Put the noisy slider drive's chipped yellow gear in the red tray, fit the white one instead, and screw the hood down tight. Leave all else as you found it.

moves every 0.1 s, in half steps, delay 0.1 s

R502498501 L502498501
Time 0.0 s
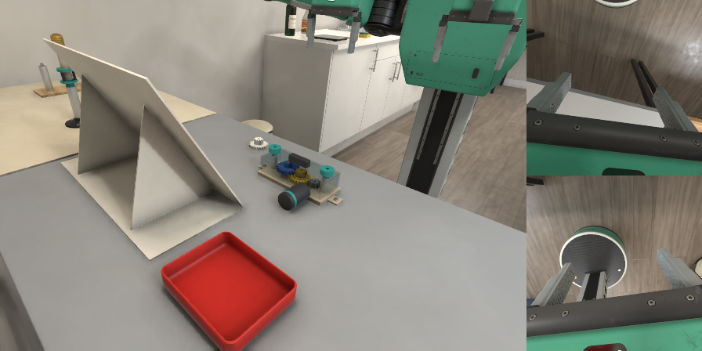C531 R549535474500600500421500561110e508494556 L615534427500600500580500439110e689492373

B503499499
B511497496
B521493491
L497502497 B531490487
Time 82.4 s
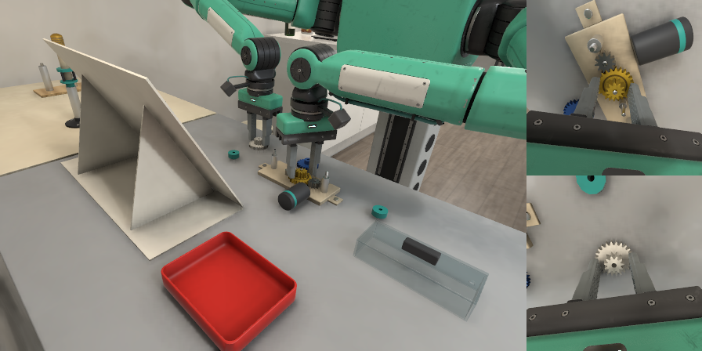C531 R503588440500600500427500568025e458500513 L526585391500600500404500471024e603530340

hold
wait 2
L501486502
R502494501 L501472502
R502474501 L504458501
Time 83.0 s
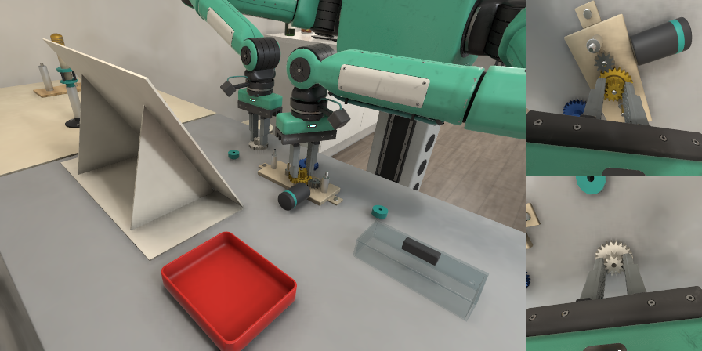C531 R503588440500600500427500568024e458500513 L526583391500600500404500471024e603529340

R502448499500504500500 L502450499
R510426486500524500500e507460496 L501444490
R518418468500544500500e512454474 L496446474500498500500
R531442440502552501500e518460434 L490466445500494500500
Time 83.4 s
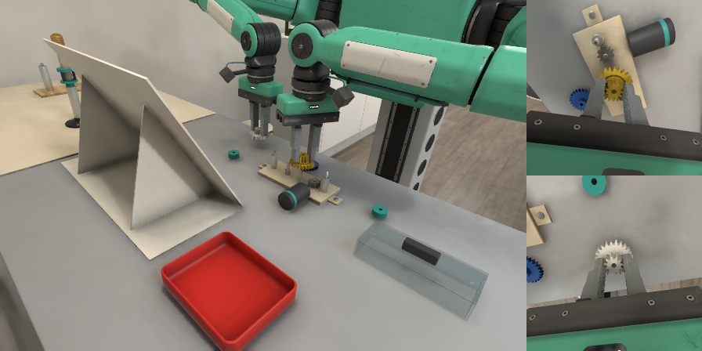C531 R505576438500600500436500577024e460492512 L526572390500600500404500471024e604523339

R542472417500556500500 L481486417500490500500
R548492406500556500500 L479496404499490502500
R548496406500556500500 L479498404499490502500
R547498408498558501500 L476498407498488501500
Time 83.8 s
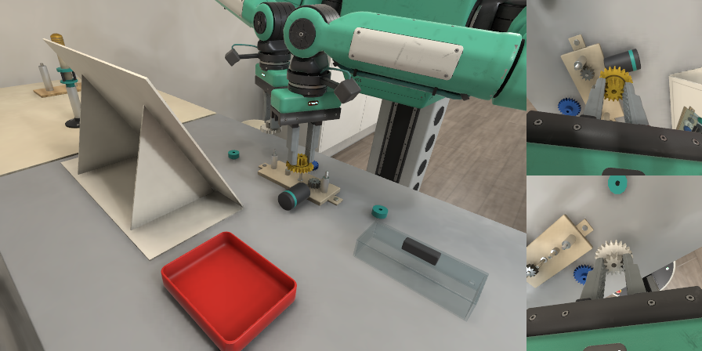C531 R513570420500600501473499596024e466488490 L522569371500600500407500464024e608522337

R547498408498558501500e542496404 L469498409498488501500
R546502410498556499500e548498406 L462496411500490500500
R542506417498554499500e543504419 L457496414500490500500
R528520442498540499500e533514439 L450498416498488501500
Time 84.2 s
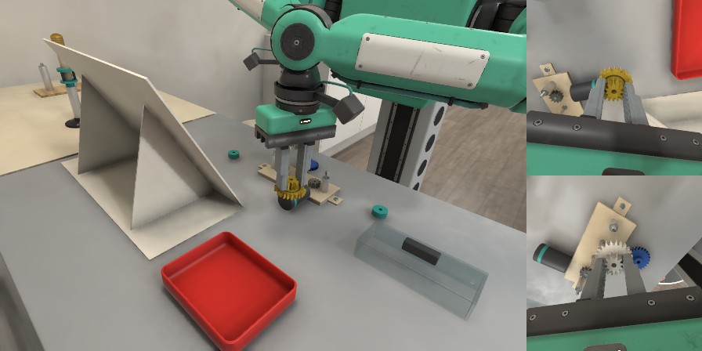C531 R523571399500600501516499599024e476488470 L515569351500600501410501457024e606521338

R515532471498524499500 L445498420498488501500
R504530493 L440496423498490501500
R499520502 L437498424498490501500
R499510502 L442510430496492501500
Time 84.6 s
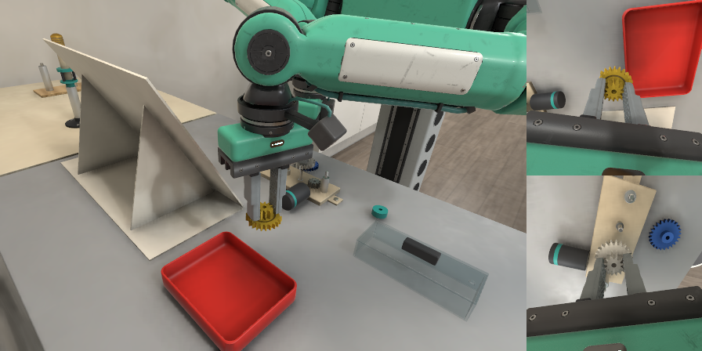C531 R526577393500600501532499595024e478491466 L504569333500600501414501449024e594520343

R501502502 L452522439
L469534463
L487540488
L498528499
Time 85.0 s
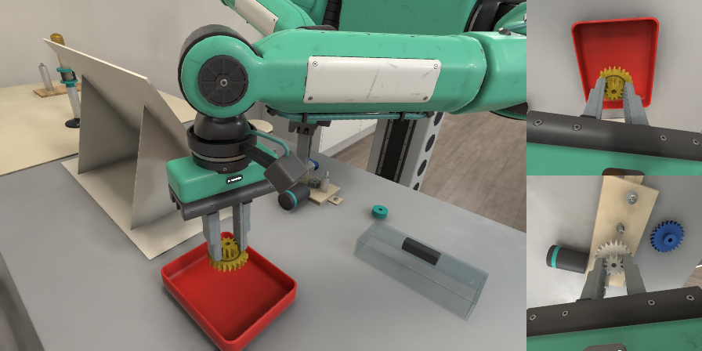C531 R526578393500600500531499595024e478491466 L495576321501600500415501447024e584522349

L501508502499500502500
hold
hold
hold
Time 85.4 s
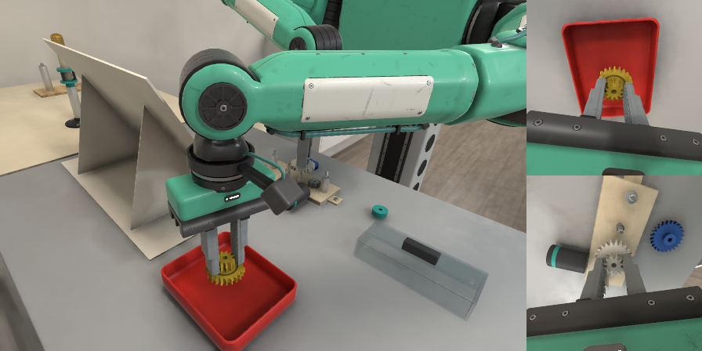C531 R527578393500600500531499595024e478491466 L495578321500600500415500447024e585522349

hold
R499498504 L500496506
hold
hold
hold
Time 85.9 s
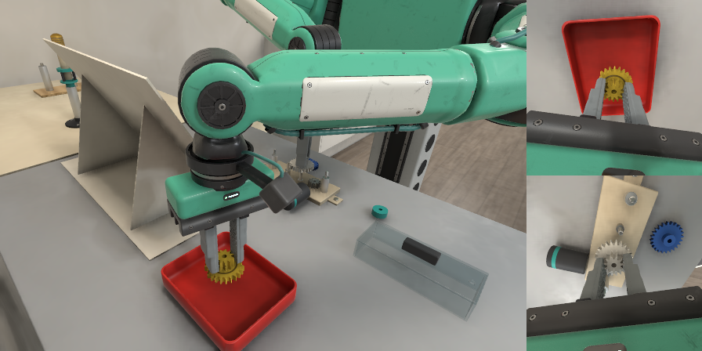C531 R526578393500600500531499595024e478491466 L495578322500600500415500447024e585522349

L501516502
L501532502
L501536502
L501528502
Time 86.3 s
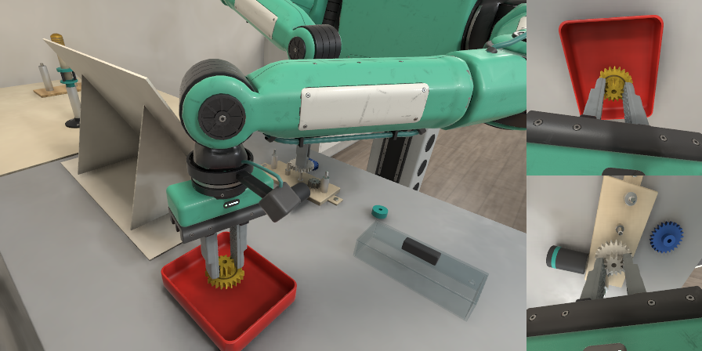C531 R526578393500600500531499595024e478491466 L495583322500600500415500447024e584525349

L501520502
L501514502
hold
hold
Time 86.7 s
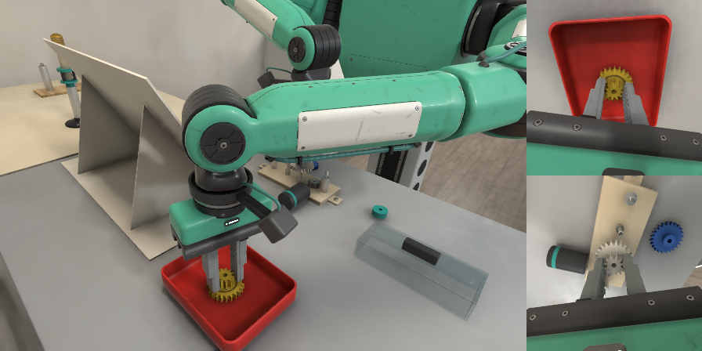C531 R526578393500600500531499595024e478491466 L495587322500600500415500447024e584527350

hold
R501502502500502500500
R501504502
R502506501
R502506501
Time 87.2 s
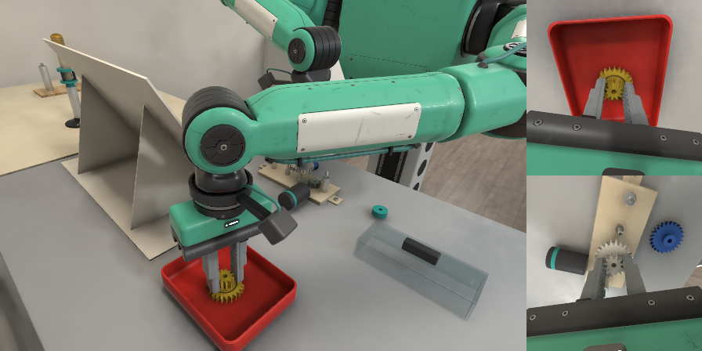C531 R526578393500600501532499595024e478492466 L495587322500600500415500447024e584527350

R501508502
R501508502
hold
hold
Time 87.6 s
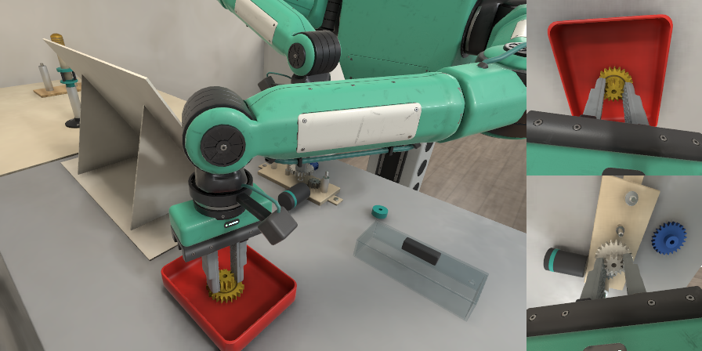C531 R526580393500600500532499595024e478492465 L495587322500600500415500447024e584527350

hold
R501506502
R501514502
R501516502
R501514502
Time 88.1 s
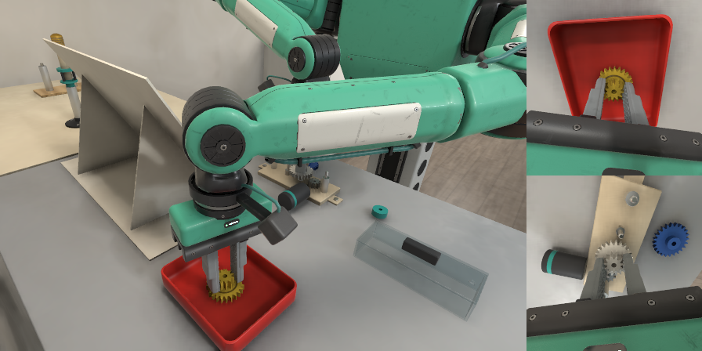C531 R526582393500600500532499595024e478494465 L495587322500600500415500447024e584527350

R501514502
R501514502
hold
hold
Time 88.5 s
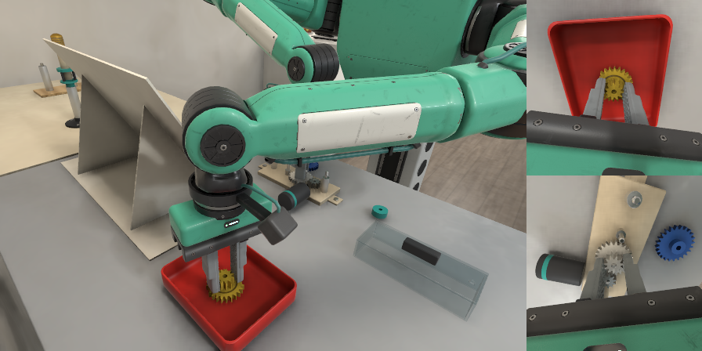C531 R526585393500600500532500595024e478495464 L495587322500600500415500447024e584527350

R501502502500500500513 L501500502500500500516
hold
hold
hold
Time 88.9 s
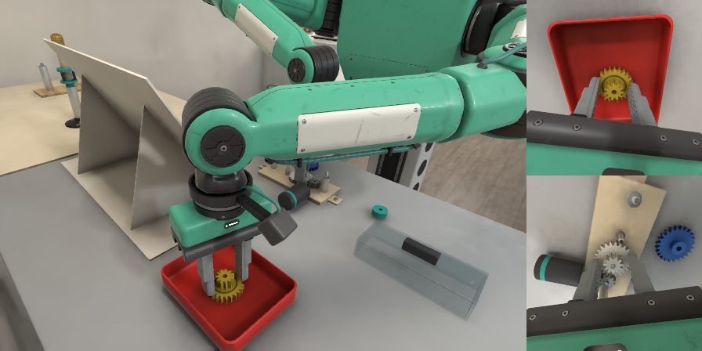C531 R526586393500600501532499595037e478496464 L495588322500600500415500447040e584527350

R499494502 L503490503
R501468502 L503464503
R504444507500498500505 L506436502500502500500
R512442535500494500500 L524420505500516500500
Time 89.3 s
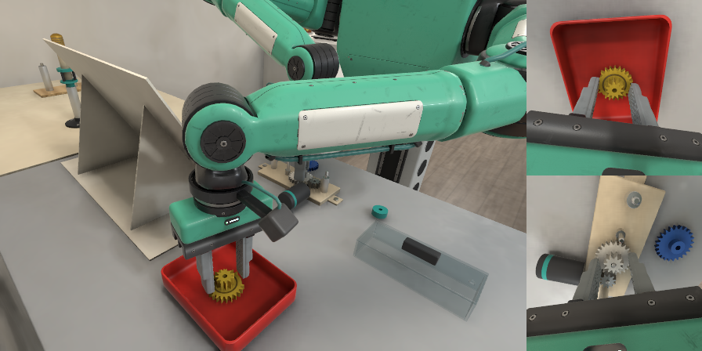C531 R526581393500600500532500595037e478492466 L495583322500600500415500447040e585524349

R522454565500492500500 L545422510500532500500
R527476583500492500500e483470543 L574450512500544500500
R528500586500492500500 L598482515500550500534
R519524560500492500500 L609498514502550499500
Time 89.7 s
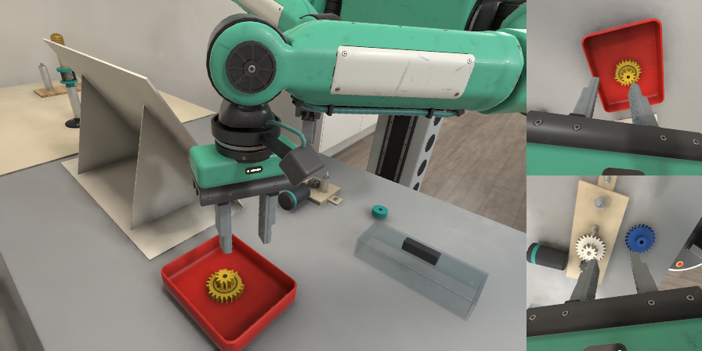C531 R531574408500600500527500596042e474486474 L507570324499600499404499471040e602520339

R509536532500494500500 L610500515502550499500
R505526512 L610502517501552498500
R503508505502498501500 L612502517501552498500
L610498517502552499500e603494483
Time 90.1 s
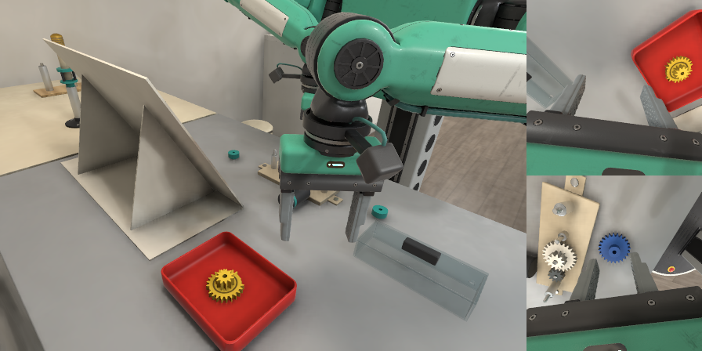C531 R533580413500600500523500597042e473488474 L530570327499600499400499509074e626521332

R501498502500500500500 L608498516502550499500e603494490
L606500516501550498500
L600502516501552498500
L581508514501552498500
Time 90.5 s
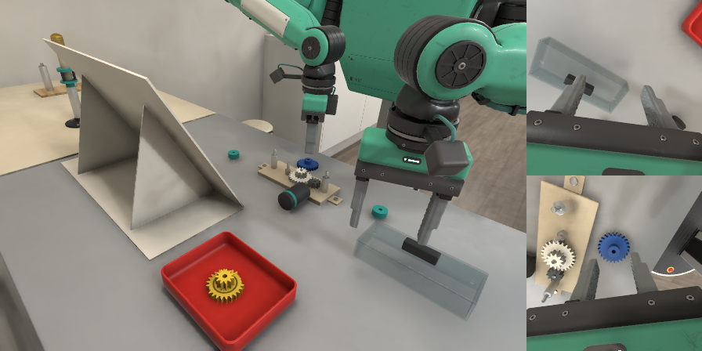C531 R533579414500600500523500597042e473488474 L554570330500600499411500545074e649520331

L555516511502548501500
L527512506502530501500
L510502503501510498500
L501498502
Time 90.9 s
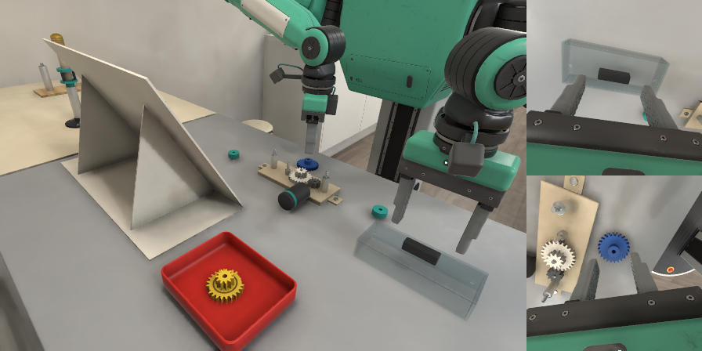C531 R533579414500600500523500597042e473488474 L564573332499600500427499568074e656521332

hold
R499500502500500500489 L499500502500500500491
R499512502 L498510499
R499526504 L496522499
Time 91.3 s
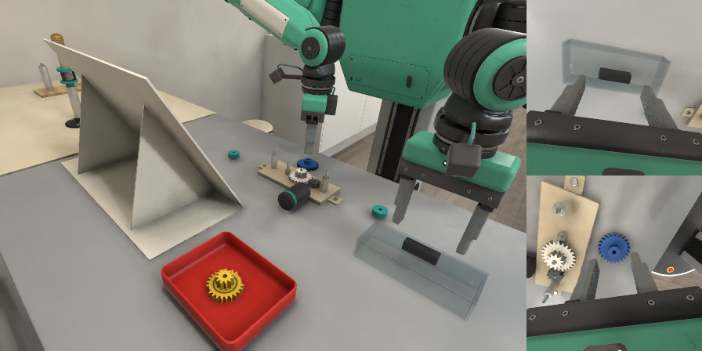C531 R533580413500600500523500597033e473489474 L563573331500600500427500568065e656521332

R501532504 L498528499
R501530502 L499528502
R499524502 L501522502
R499516502 L501512502
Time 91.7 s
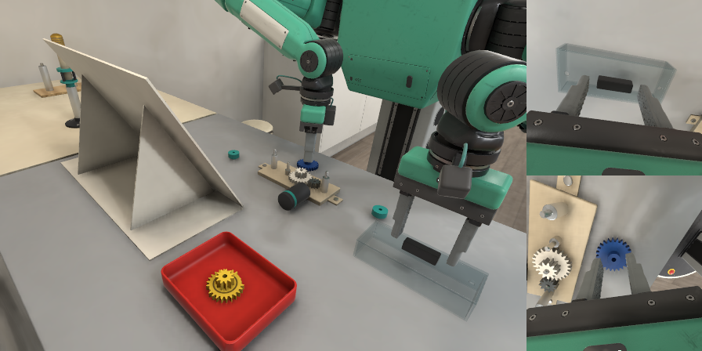C531 R533587414500600501523499597031e473493472 L563579331500600500427500568065e656523332

R501508502 L499504502
L499500504
hold
hold
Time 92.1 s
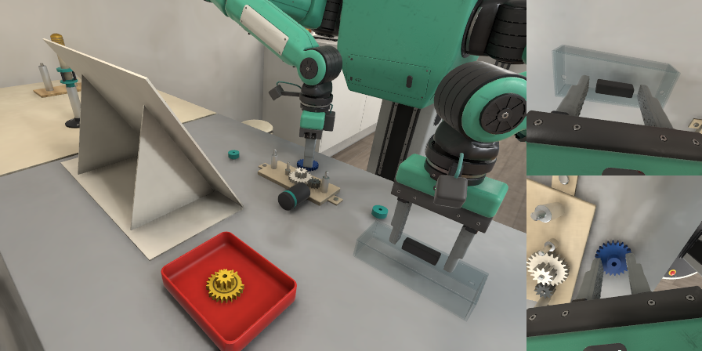C531 R533589414500600500523500597031e473494472 L563581331500600500427500568065e656524332

R499498504500500500469 L501498502500498500460
L501498502500498500460
R499498502 L499498502500500500460
L499498502500500500490
L499498502500500500490
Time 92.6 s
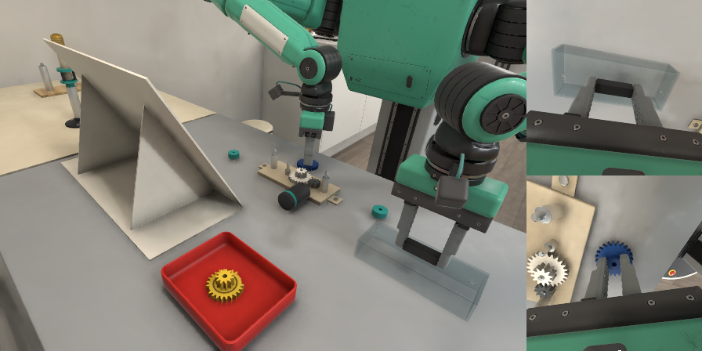C531 R533588414500600501523499597016e473494472 L563581331500600501427500568047e656524332

L501498502498500499490
hold
hold
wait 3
R501472502
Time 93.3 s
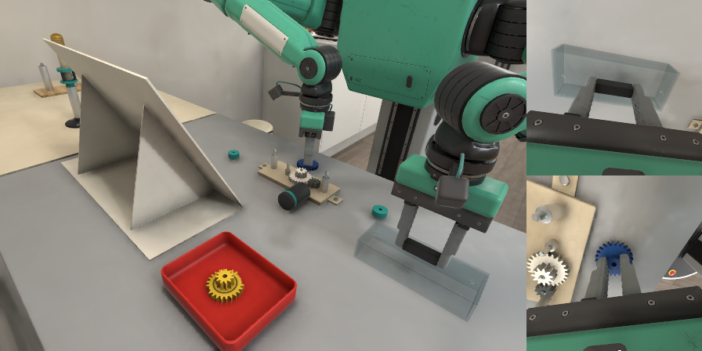C531 R533588414500600501523499597016e473494472 L563581331500600500426500568047e656524332

R498444499
R488422490e500458521
R474418475500498500500e503460518
R454444452e502484507
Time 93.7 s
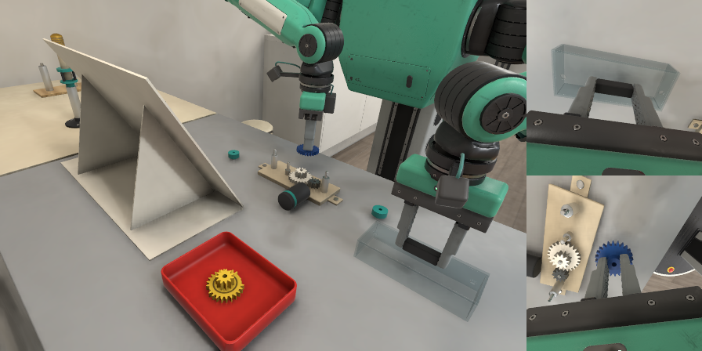C531 R530574410500600500522500597016e473486476 L563581331500600500426500568047e656524332

R441480438
R451512449
R471528470 L499498502
R488528490498498501500
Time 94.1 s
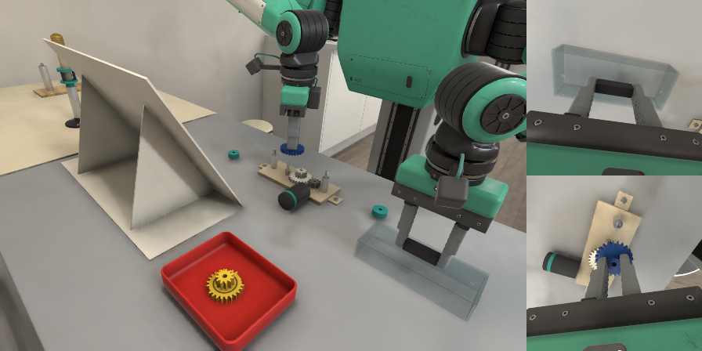C531 R520574400500600501522499598016e473489474 L563581331500600500427500568047e656524332

R498518499
R501510502
hold
hold
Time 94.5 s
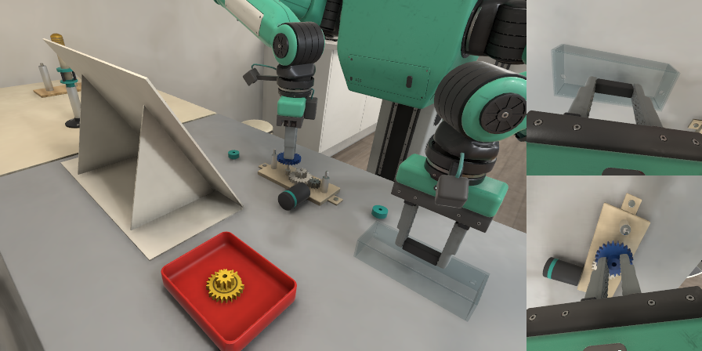C531 R520577399500600500521500598016e473491473 L563581331500600500427500568047e656524332

hold
R499500504
R499504504
R499506504
R499506502
R501506502
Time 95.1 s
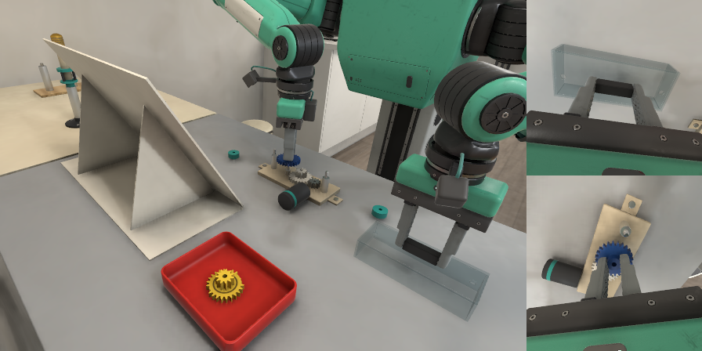C531 R520578399500600500521500598016e473492473 L563581331500600500427500568047e656524332

R501508504
hold
hold
hold
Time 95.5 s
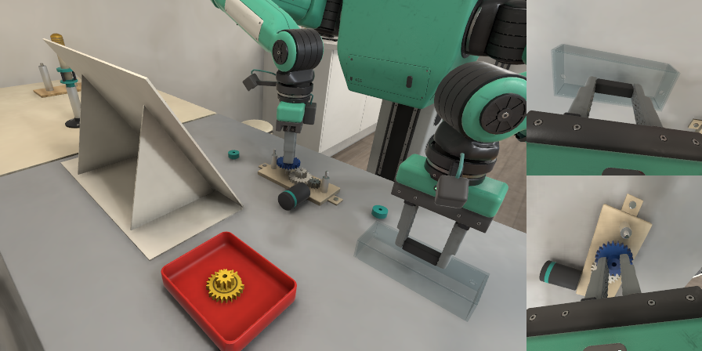C531 R520580399500600500521500598016e473492473 L563581331500600500427500568047e656524332

R499506502
R499514502
R501518502
R501514502
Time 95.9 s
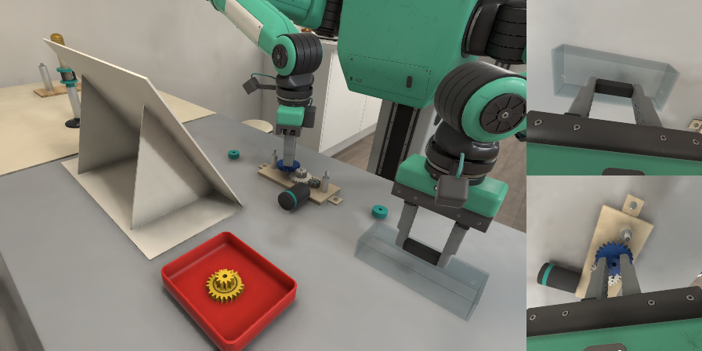C531 R520583399500600500521500598016e473494472 L563581331500600500427500568047e656524332

R499506502
hold
hold
R499502504500500500516
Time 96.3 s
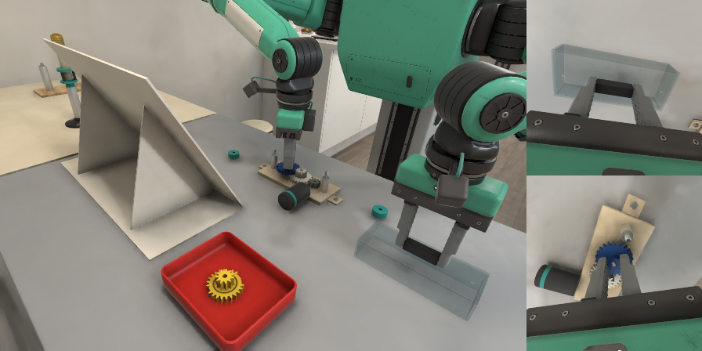C531 R520583399500600500521500598016e473494472 L563581331500600500427500568047e656524332

hold
hold
hold
R501480502 L499480502
